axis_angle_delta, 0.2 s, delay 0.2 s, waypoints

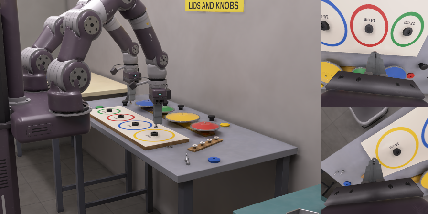R 411 -115 99, 0 -1 -100, 33 94 -1, 3. L 511 300 96, 1 0 -100, 12 99 0, 3. Base. Camera -335 -1412 512, 49 84 -24, 86 -51 -1

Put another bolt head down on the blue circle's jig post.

right position: 1.1 9.8 0.0; rotation: 0.40 -0.15 0.90 2.0; gripper: 0.0
left position: -2.4 3.7 0.0; rotation: 0.10 0.30 -0.95 1.1; gripper: 0.0
base: 0.0 0.0 0.0
